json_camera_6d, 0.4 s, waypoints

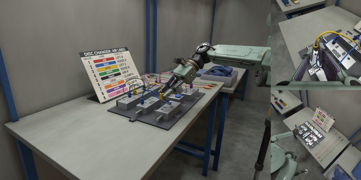R 128 15 738, -70 71 -6, -35 -27 89, 15. Base. Camera 362, -2 -95 -31
{"arm": {"position": [0.128, 0.015, 0.738], "rotation": [-0.621, -0.646, -0.444, -0.353, -0.275, 0.894], "gripper": 0.015}, "base": [0.000, 0.000, 0.000]}

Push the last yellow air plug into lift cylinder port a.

{"arm": {"position": [0.133, 0.030, 0.737], "rotation": [-0.617, -0.653, -0.440, -0.346, -0.278, 0.896], "gripper": 0.000}, "base": [0.000, 0.000, 0.001]}
